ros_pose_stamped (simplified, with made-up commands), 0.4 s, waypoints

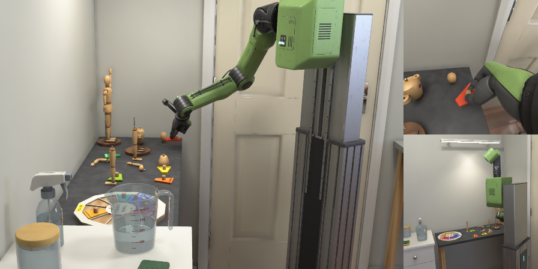R 265 -567 62, 25 -40 -88, -84 -54 1, 2, tips 15 34 124, 16 57 126, 6 45 63, -10 44 55. Base. Camera 1263 1342 651, -50 -83 -26, -86 51 2
pose: {position: {x: 0.2654, y: -0.5673, z: 0.0624}, orientation: {x: 0.851, y: -0.466, z: 0.212, w: 0.120}}
gripper: {position: 0.0018}
thumb: {thumb_x: 0.0149, thumb_y: 0.0341, thumb_z: 0.1244}
index: {index_x: 0.0158, index_y: 0.0572, index_z: 0.1257}
middle: {middle_x: 0.0065, middle_y: 0.0446, middle_z: 0.0629}
ring: {ring_x: -0.0099, ring_y: 0.0437, ring_z: 0.0554}
base: {forward: 0.0000, left: 0.0000, turn_left: 0.000}

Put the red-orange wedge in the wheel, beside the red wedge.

pose: {position: {x: 0.2629, y: -0.5542, z: 0.0650}, orientation: {x: 0.931, y: -0.286, z: 0.218, w: 0.060}}
gripper: {position: 0.0000}
thumb: {thumb_x: 0.0162, thumb_y: 0.0485, thumb_z: 0.1196}
index: {index_x: 0.0183, index_y: 0.0419, index_z: 0.1201}
middle: {middle_x: 0.0065, middle_y: 0.0447, middle_z: 0.0629}
